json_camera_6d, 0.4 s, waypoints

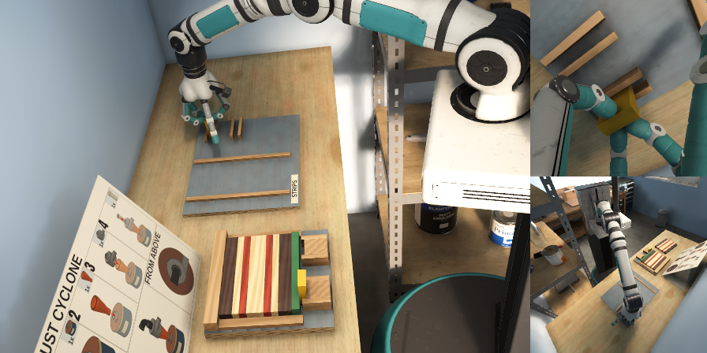R -155 -152 1611, 14 74 66, -99 9 11, 16, tips 0 -17 133, 110 -35 132, 9 12 133, -9 13 133, -109 -35 133. Base. Camera 985, -14 -74 -66
{"arm": {"position": [-0.155, -0.152, 1.611], "rotation": [-0.028, 0.666, -0.745, -0.990, 0.087, 0.114], "gripper": 0.016, "thumb": [0.000, -0.017, 0.133], "index": [0.110, -0.035, 0.132], "middle": [0.009, 0.012, 0.133], "ring": [-0.009, 0.013, 0.133], "little": [-0.109, -0.035, 0.133]}, "base": [0.000, 0.000, 0.000]}

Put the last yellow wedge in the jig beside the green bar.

{"arm": {"position": [-0.155, -0.153, 1.611], "rotation": [-0.028, 0.666, -0.745, -0.990, 0.087, 0.114], "gripper": 0.000, "thumb": [0.000, -0.013, 0.131], "index": [0.101, -0.033, 0.139], "middle": [0.008, 0.010, 0.131], "ring": [-0.008, 0.011, 0.131], "little": [-0.103, -0.034, 0.137]}, "base": [0.000, 0.000, 0.000]}
